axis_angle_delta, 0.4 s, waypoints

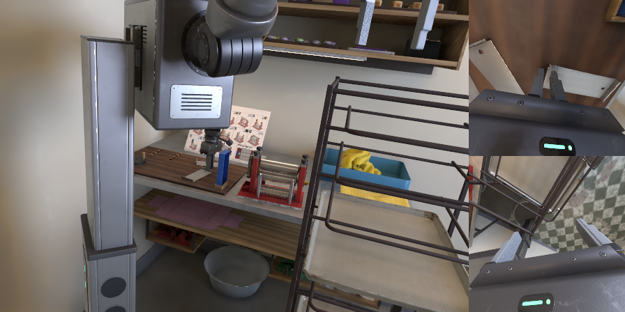R 300 -414 1450, 0 0 -100, 0 -100 0, 110. L 396 494 858, 0 0 -100, -83 -56 0, 13. Base. Camera -226 -862 1423, 46 83 -32, 89 -45 10

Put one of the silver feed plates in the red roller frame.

right position: 0.0 0.0 0.0
left position: 0.0 0.0 -1.0; rotation: -0.38 -0.90 -0.21 0.1
base: 0.0 0.0 0.0
